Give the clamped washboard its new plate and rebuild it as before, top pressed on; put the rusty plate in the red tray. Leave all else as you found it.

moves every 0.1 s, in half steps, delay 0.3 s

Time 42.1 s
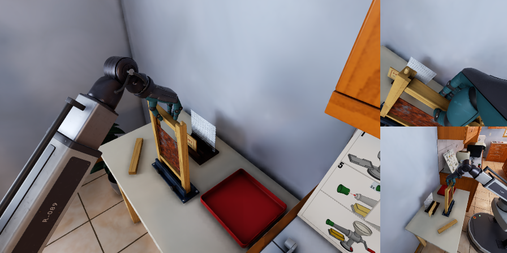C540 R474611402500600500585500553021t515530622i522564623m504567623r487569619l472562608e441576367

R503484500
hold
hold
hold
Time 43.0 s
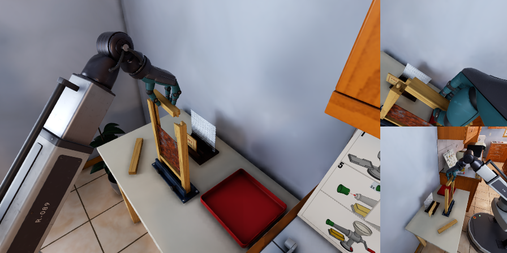C540 R474599402500600500585500553021t515530622i521564623m504566623r487568619l472562608e442565368

R513512593
R504534595
R494554588500498500500
R485568577
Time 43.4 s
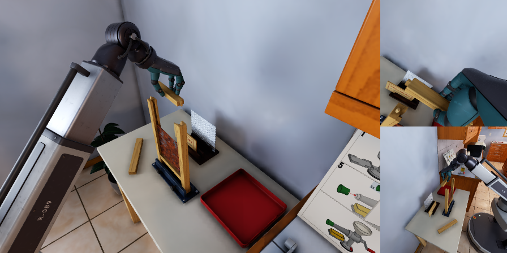C540 R477597415500600500585500553021t515529622i520564623m504566622r487567619l472562608e445562378

R479578568
R477584561
R474588556
R473590552
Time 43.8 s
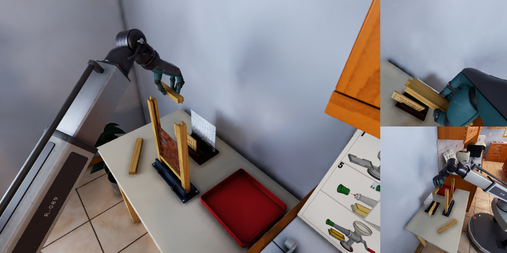C540 R474610434500600499584501554021t515529622i520564623m504566622r487567619l472562608e444570396

R470592546
R470594540500498500500t501523491i500486496m501494498
R468594536
R468594533
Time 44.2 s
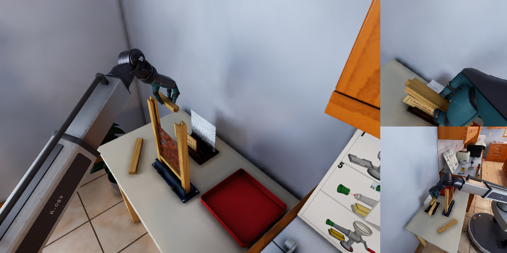C540 R468629446500600499584500554021t515529622i520564623m504566622r487567619l472562608e439587406

R467594529
R467598523
R466598518
R471600513
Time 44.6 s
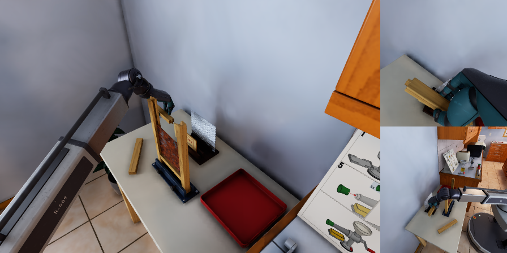C540 R462647454500600499584501555021t515529622i521564623m504566622r487568619l472562608e433604413

R473600511499498501500
R478602506
R484592502500500500500
R492572500
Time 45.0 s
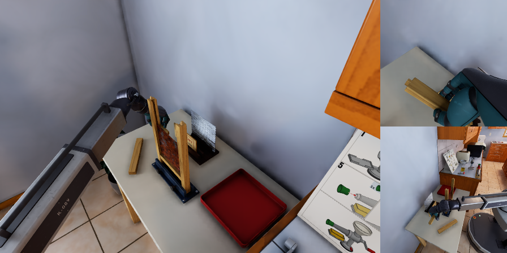C540 R454672458500600499584501555021t515529622i521564623m504566622r487568619l472562608e426623417

R497552500
R500538500
R501522499
R501508499
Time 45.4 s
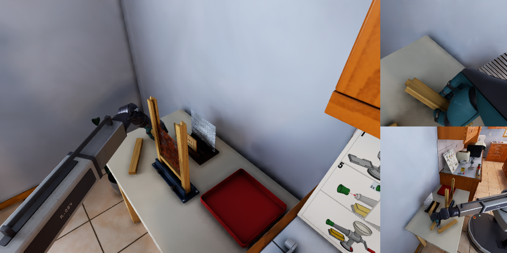C540 R450691459500600498584501555021t515529622i521564623m504566622r487568619l472562608e423640418

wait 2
Rt500512496i500492498m500497499r500499500
R503502500t501500500i500501500m500501500r500501500
Rt500499500l500501500
Rr500501500
Rt500499500i500501500m500501500r500501500l500502500
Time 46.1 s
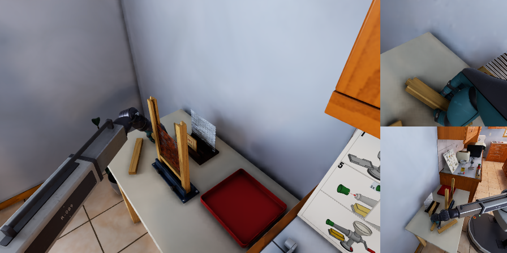C540 R450694459500600499583501555021t515529622i521564623m504566623r487568619l472562608e423644418

R501498499m500502500r500502500l500502500
R503482500t500495500i500505500m500506500r500505500l500506500
R506462500t500493500i500507500m500508500r500507500l500510500
R511438497m500505500r500504500l501509500
R520418497t500497500m500501500
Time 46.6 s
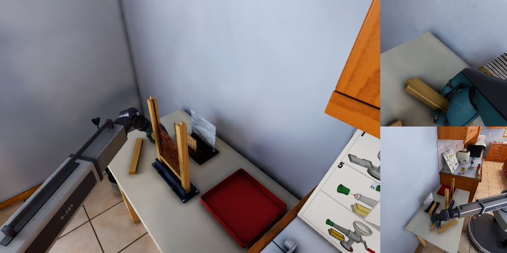C540 R450694459500600498583501555026t515527622i521567623m504569623r487570619l472564608e423644418

R528408497r500499500l500504500
R534406494
R541406489t500501500
R545408488
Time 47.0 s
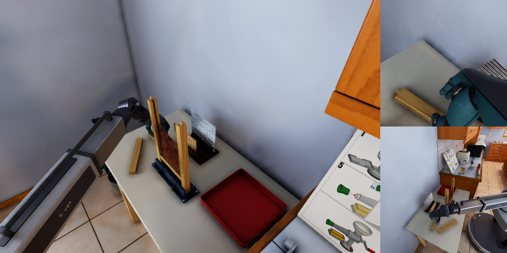C540 R452682459500600499584501555039t515521622i521574623m504575623r487575619l473574608e425633417

R546410486
R548412482
R549412475
R552416469
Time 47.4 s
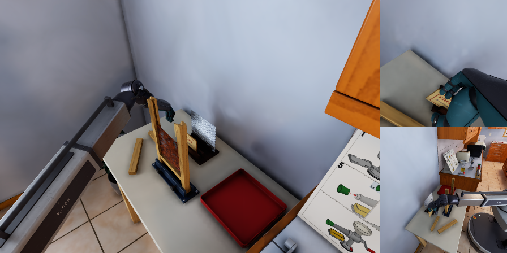C540 R460661457500600499583501555038t515521622i521574623m504574623r487575619l473576607e432616416

R553422459
R551430449500502500500
R549440434
R542452421
